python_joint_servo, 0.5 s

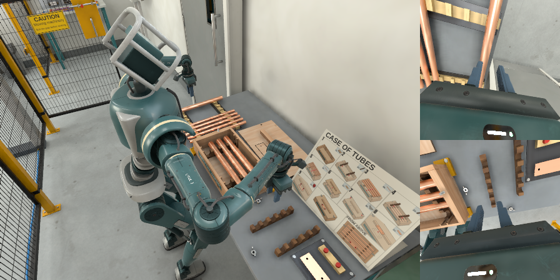R joints 76 94 -75 120 92 -91 25, 326 -427 184, -1 0 -100, 1 -100 0, 31. L joints 67 89 -77 104 -93 81 15, 365 482 120, 0 1 -100, 0 100 1, 32. Torso joints 389. Base. Camera -55 -860 941, 27 70 -66, 90 -42 -8
right.servo_j([1.325, 1.637, -1.309, 2.086, 1.598, -1.587, 0.444])
right.gripper.move(0.031)
left.servo_j([1.167, 1.551, -1.340, 1.814, -1.630, 1.411, 0.268])
left.gripper.move(0.032)
torso.move(0.389)
base.move(0.000, 0.000, 0.000)

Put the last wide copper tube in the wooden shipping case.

left.servo_j([1.115, 1.432, -1.368, 1.712, -1.670, 1.336, 0.286])
